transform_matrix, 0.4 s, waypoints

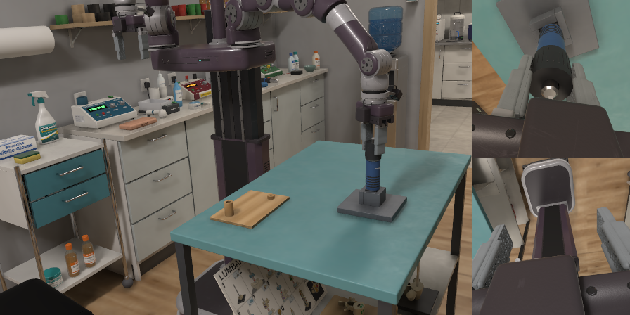R 344 -66 444, 0 0 -100, 0 -100 0, 94. L 250 685 176, 0 0 -100, -57 -82 0, 40. Base. Camera 1405 1013 537, -79 -53 -30, -53 84 -7
right matrix: 1.000 0.000 -0.002 0.344 0.000 -1.000 -0.001 -0.066 -0.002 0.001 -1.000 0.444; gripper: 0.094
left matrix: 0.822 -0.569 0.004 0.250 -0.569 -0.822 -0.004 0.685 0.005 0.001 -1.000 0.176; gripper: 0.040
base: 0.000 0.000 0.000

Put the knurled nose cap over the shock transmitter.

right matrix: 1.000 0.000 -0.001 0.344 0.000 -1.000 0.000 -0.066 -0.001 0.000 -1.000 0.444
left matrix: 0.069 -0.998 0.000 0.250 -0.998 -0.069 -0.003 0.685 0.003 0.000 -1.000 0.176; gripper: 0.030
base: 0.000 0.000 -0.001
